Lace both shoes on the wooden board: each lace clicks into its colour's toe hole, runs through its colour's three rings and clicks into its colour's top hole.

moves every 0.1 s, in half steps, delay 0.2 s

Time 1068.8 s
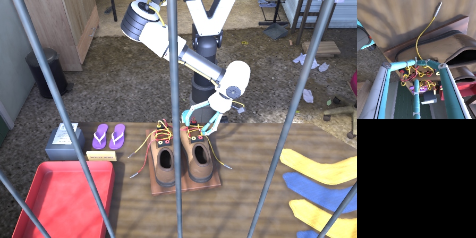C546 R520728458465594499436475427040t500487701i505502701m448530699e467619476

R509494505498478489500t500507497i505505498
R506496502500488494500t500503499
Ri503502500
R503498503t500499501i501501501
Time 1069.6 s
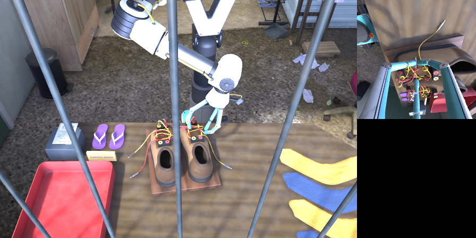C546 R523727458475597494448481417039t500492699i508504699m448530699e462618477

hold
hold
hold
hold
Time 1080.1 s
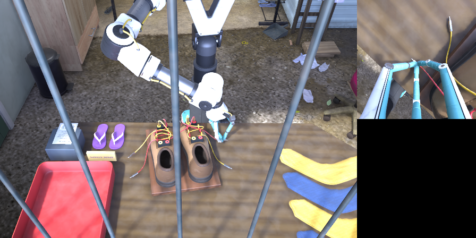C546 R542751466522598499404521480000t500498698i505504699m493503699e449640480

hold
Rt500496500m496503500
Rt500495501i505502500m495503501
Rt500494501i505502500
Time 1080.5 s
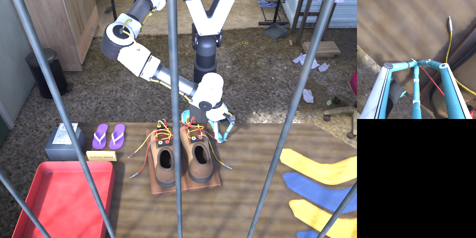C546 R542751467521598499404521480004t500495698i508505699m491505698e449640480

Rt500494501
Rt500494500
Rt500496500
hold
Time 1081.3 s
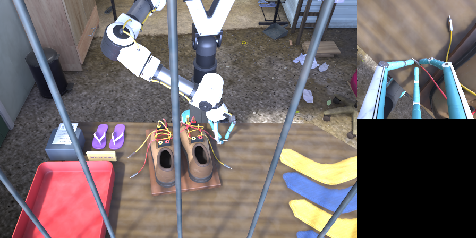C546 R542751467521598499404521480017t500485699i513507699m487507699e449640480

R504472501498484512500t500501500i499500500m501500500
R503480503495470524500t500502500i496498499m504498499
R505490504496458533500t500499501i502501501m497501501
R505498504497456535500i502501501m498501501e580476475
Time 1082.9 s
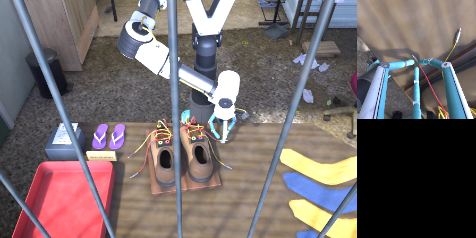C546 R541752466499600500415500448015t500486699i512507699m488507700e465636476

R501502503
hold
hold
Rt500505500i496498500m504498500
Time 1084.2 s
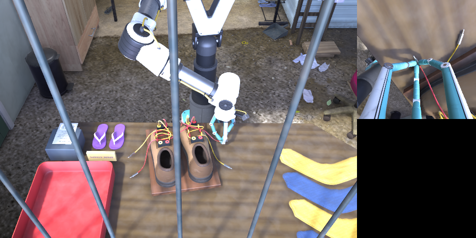C546 R542752467500600500415500447004t500494700i511506700m494503700e465637476

Rt500508497i490494496m509495496
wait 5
R501494503
R501482503
R501468503
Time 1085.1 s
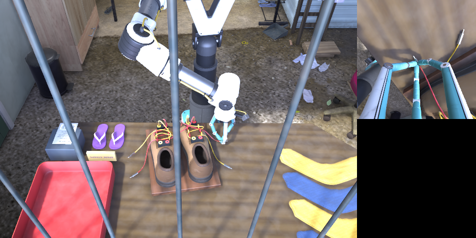C546 R542752466500600500415500447001t500495699i509505699m495503699e465637476

R501456503
R501458503
R501472503
hold
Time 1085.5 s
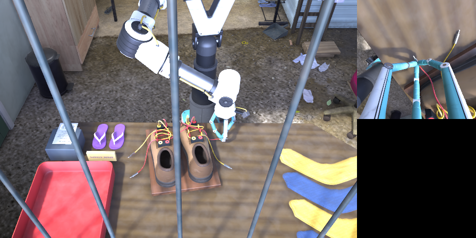C546 R541747466500600500415500448000t500496699i509505699m495503699e463634476

hold
hold
R499476502
R497450501500504500500
R488414498500510500500e469450509
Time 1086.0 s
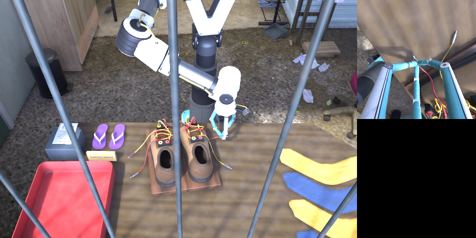C546 R541745467499600500415500448000t500496699i509505699m495503699e463632476

R479388494500516500500e457434516
R469370490500520500500e449428521
R466364489500524500500e445430526
R459368490500524500500e441436531
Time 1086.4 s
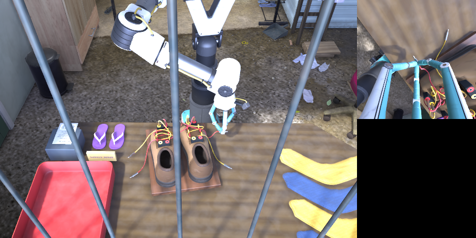C546 R539731465500600500412500453000t500496699i509505699m495503699e457623478

R454372491500526500500e439440534
R443378491500526500500e437442540
R436384492502526501500e431450544
R429388494502524501500
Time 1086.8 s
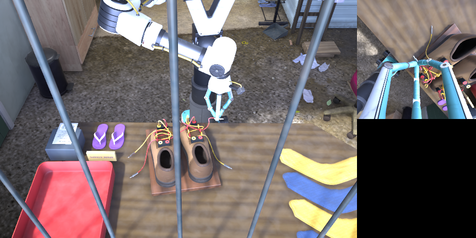C546 R532710463500600500406500466000t500496699i509505699m495503699e447612483

R427392495502524501500
R422398502499524502500i492495497
R420406512499526502500t500508498i490495497m511494496
R414422529499526502500t500509497i489494496m512493495
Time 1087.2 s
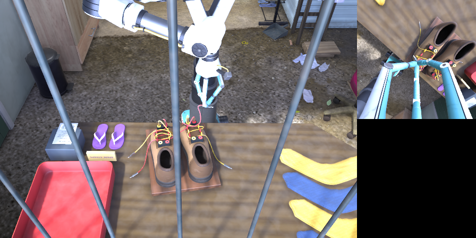C546 R520691462501600500402501480000t500496699i508504698m495503699e435605492

R410440544502526501500t500510496i488493495m514492494
R415470559502524501500t500511495i486492494m515491493e419502571
R426500568502524501500
R446540578501524503500t500511496
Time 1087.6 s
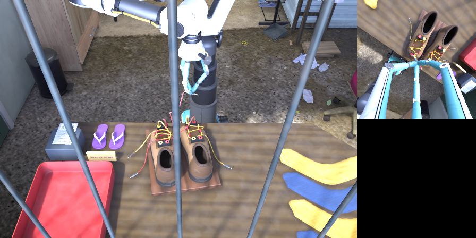C546 R505679466501600500400501495000t500497699i506504698m496504699e421603502

R464572581499524502500
R480596574499522502500
R489606562500518500500
R498612533502508501500e488544498
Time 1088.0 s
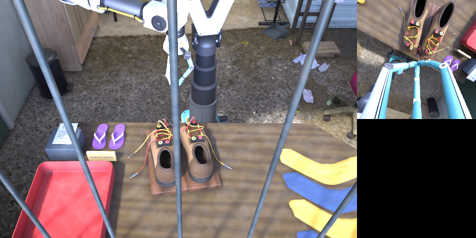C546 R495686478500600499400500509000t500497699i506504698m496504699e412608510

R505610504502498501500e505534482
R516598476500488506500t500503499i497498499m505495498
R525582458499480514500t500502499i498499499m504496498
R535554449499474525500t500502499m504497498
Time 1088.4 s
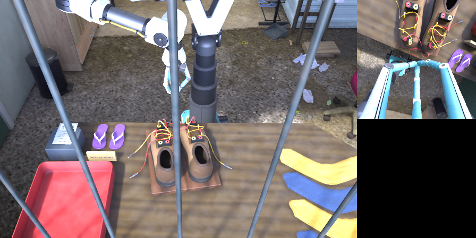C546 R494705483500600500401500513000t500497699i506504698m496504699e413614506

R543532446500470534500m504497498
R547514445501466541500
R550508444502466544500i497498499
R550510449503466542500
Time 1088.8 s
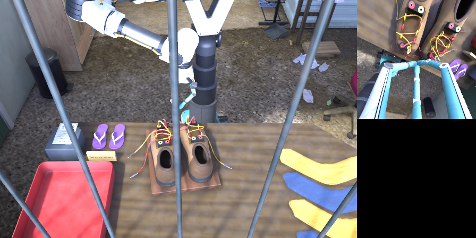C546 R499714474485599499401485498000t500496699i507504698m495504699e432612491

R548516454503466536500
R544522464501464526500
R539528472499464514500
R533528483497468507500
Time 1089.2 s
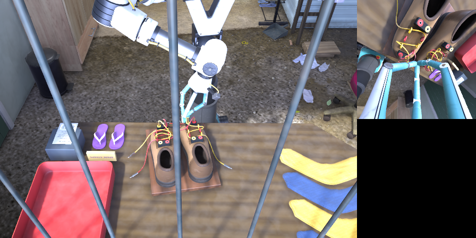C546 R505716465463593496410463478000t500496699i507504698m495504699e455611480

R526526489497474503500
R517516496497482501500
Re507498498
R504500501
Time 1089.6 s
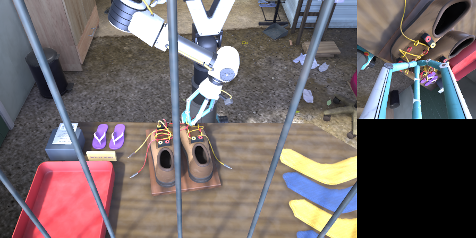C546 R510721461460591488417458463000t500496699i507504698m495504699e462613478

hold
hold
R502488501493518495500t500502499
R502478501487538490500t500499500i499499500m501499499
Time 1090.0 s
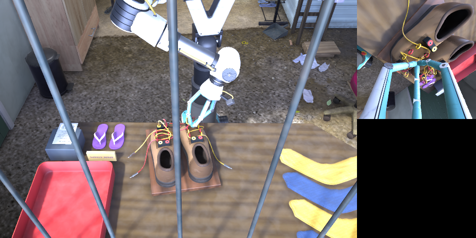C546 R511722461460591486418458461000t500496699i507504698m495504699e462613478

R499466502479560483500t500494500i502501501m496502500
R495462507474574479500t500491500i505503501m492504500
R489462513472582478500
R481464522474584479500e444486523
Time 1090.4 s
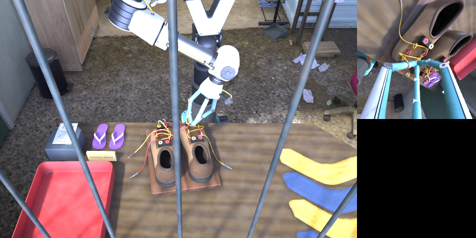C546 R511718461463592488409461484004t500491699i508504699m493505699e458611480

R472470534476586480500e435486529
R464476544476588480500e427488534
R457480550478588481500m501499500e421496538
R456482552479588481500e419496542
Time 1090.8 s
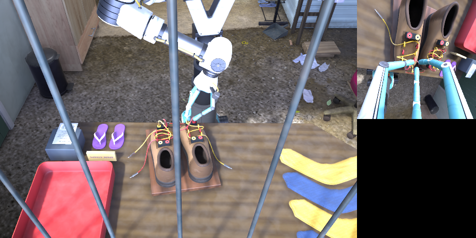C546 R508713464470595490410475534015t500486699i512506700m487508699e447608484

R454482551481588482500
R456484552481590482500
R456486552483590483500
R459488551485590483500
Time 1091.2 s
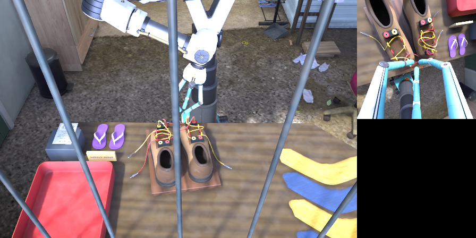C546 R500710473476597492437491577015t500486699i512507700m488507699e434608491

R460496547487590484500
R464506544489592485500e428522553
R467516541491592484500e437524553
R472526539493592484500e442526550
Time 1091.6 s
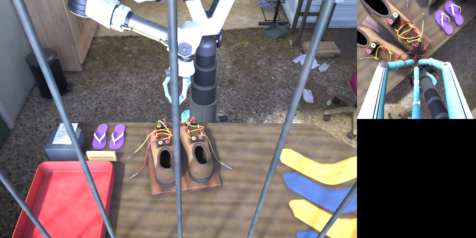C546 R493709480483598494483503599015t500486699i512507700m488507699e421611499

R476538534493592484500
R478548530494592487500
R481554527496592488500
R481558527499590487500
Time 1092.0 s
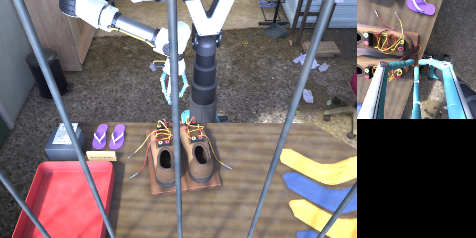C546 R488715486490599497536507593015t500486699i512507700m488507699e413616507

R484560524499588487500
R484562524500584489500
R489568517501566492500e472552528
R494576510500544494500e485546516
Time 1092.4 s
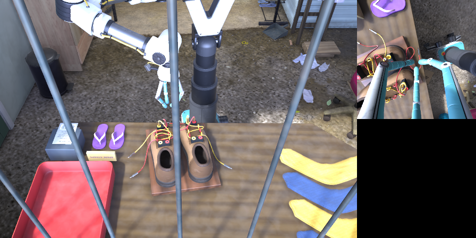C546 R485725491497600499578503562015t500486699i512507700m488507699e406623512

R497584503501524498500
R500584500
R503572499
R503554499498500499500
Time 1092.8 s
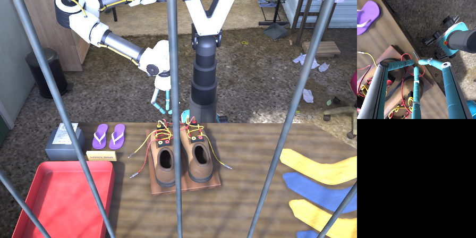C546 R484738492500600500592500540015t500486699i512507700m488507699e406630512

R502530501
R502512501
hold
hold
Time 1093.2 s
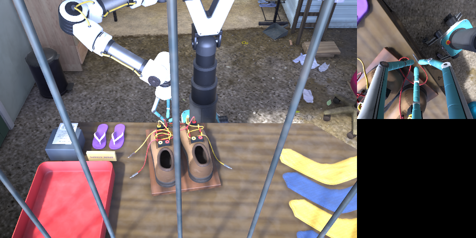C546 R484747491500600500592500540015t500486699i512507700m488507699e408633510

hold
R502512501
R502526501
R502532501
R501528503
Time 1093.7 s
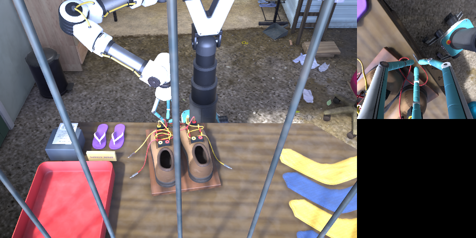C546 R484748491500600500592500540015t500486699i512507700m488507699e408634509

R501518503500502500500
hold
hold
hold
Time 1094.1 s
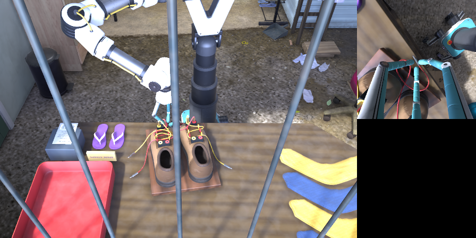C546 R484753491500600500592500540014t500486699i512506699m489507699e409636508

Rt500504501i496499501m503498501
hold
Rt500504500i496498500m504498500
Rt500506500i494497500m505497500
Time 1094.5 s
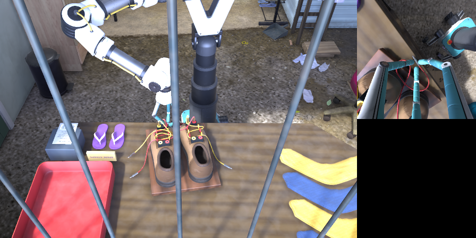C546 R484752491500600500592500539012t500488700i511506700m489506700e409636508

Ri499500500m505497500
Rt500506500m501500500
R499504502t500503498i495498498m504499498
Rt500507497i489494496m509495496
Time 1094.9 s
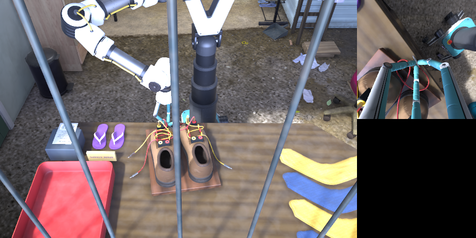C546 R484752491500600500592500539005t500492700i510505700m493503700e409636508

Rt500507497i488493496
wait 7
R502498501
R502490501
R501476496
R503458493
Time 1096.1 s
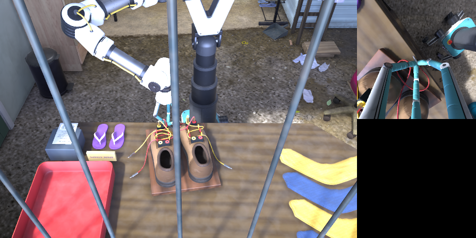C546 R484752491500600500592500539001t500494699i509505700m495502699e409636508

R504448489
R504452491
R503464493
hold
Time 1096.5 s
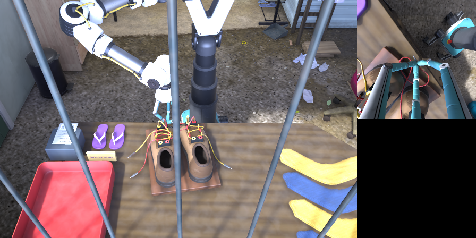C546 R484746490500600500592500539001t500495699i508505700m494502699e408633510

hold
hold
hold
hold
